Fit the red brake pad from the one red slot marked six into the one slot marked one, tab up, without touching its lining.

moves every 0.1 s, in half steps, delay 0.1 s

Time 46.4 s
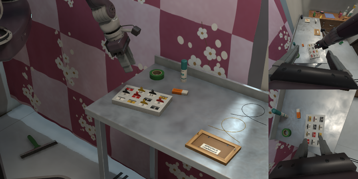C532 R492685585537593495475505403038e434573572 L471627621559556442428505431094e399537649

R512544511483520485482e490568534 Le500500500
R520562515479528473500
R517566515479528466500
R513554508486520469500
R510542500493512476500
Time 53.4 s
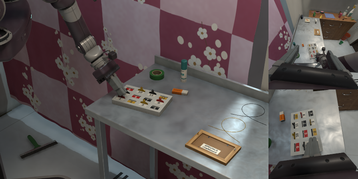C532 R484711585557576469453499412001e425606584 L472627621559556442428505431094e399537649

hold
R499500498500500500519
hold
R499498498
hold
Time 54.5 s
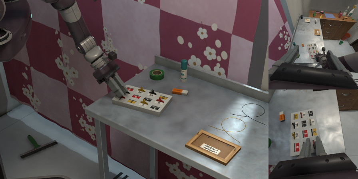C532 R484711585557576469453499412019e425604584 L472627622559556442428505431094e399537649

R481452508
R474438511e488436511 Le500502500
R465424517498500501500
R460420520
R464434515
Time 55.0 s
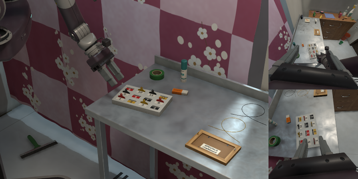C532 R476692589558576470454500411039e419587585 L472627622559556442428505431094e399537649

R475454510
R488476504
R496492501
hold
hold
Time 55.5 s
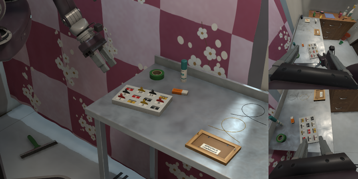C532 R473686590557576469453500412039e416581585 L472627621559556442428505431094e399537649

hold
hold
hold
hold
hold
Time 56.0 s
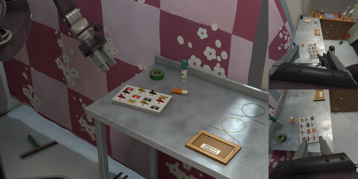C532 R472686590557576469453499412039e416581585 L472627621559556442428505431094e399537649

hold
hold
hold
hold
hold
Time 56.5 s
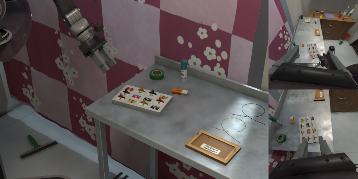C532 R472686590557576469453499412039e416581585 L472627622559556442428505431094e399537649

done
